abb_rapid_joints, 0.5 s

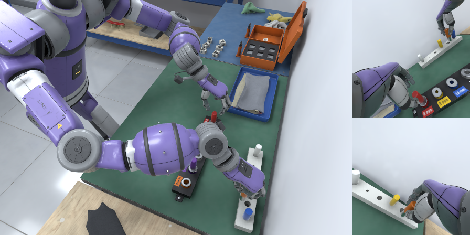R joints 87 25 -60 67 35 -61 39, 700 -148 94, 7 0 -100, 100 0 7, 12, tips 15 34 123, 24 61 125, 6 61 124, -10 43 55. L joints 75 43 -64 117 24 -81 65, 527 120 100, 11 -1 -99, -99 0 -11, 35, tips 15 -22 124, 24 -72 125, 6 -72 125, -10 -40 66. Torso joints 436. Base. Camera 648 -516 731, -27 63 -73, 92 40 0
T_ROB_R: MoveAbsJ [87.1,25.2,-60.2,67.0,35.2,-60.9,39.4], vmax, fine, tool0;
T_ROB_R: g_MoveTo 12.1;
T_ROB_R: Set_thumb [14.8,34.0,123.5];
T_ROB_R: Set_index [23.7,60.8,125.1];
T_ROB_R: Set_middle [6.4,61.4,124.1];
T_ROB_R: Set_ring [-9.9,43.2,55.4];
T_ROB_L: MoveAbsJ [74.6,42.6,-63.5,117.0,23.6,-80.5,65.4], vmax, fine, tool0;
T_ROB_L: g_MoveTo 35.0;
T_ROB_L: Set_thumb [14.7,-22.0,124.1];
T_ROB_L: Set_index [24.0,-71.7,125.2];
T_ROB_L: Set_middle [6.0,-72.2,125.1];
T_ROB_L: Set_ring [-9.9,-39.9,66.2];
Set_torso [436.1];
Set_base [0.0,0.0,0.0];

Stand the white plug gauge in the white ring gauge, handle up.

T_ROB_R: MoveAbsJ [82.6,33.3,-61.1,84.9,33.1,-66.8,47.6], vmax, fine, tool0;
T_ROB_R: g_MoveTo 0.0;
T_ROB_R: Set_thumb [16.1,45.4,119.7];
T_ROB_R: Set_index [22.5,53.9,123.0];
T_ROB_R: Set_middle [6.2,57.1,122.2];
T_ROB_R: Set_ring [-9.9,43.2,55.3];
T_ROB_L: MoveAbsJ [78.6,37.3,-64.2,108.0,26.9,-79.6,62.2], vmax, fine, tool0;
T_ROB_L: g_MoveTo 34.7;
T_ROB_L: Set_thumb [15.0,-22.6,123.9];
T_ROB_L: Set_index [23.9,-71.0,125.0];
T_ROB_L: Set_middle [5.9,-71.5,125.0];
T_ROB_L: Set_ring [-9.9,-39.9,65.5];
Set_torso [437.4];
Set_base [0.1,0.2,0.0];
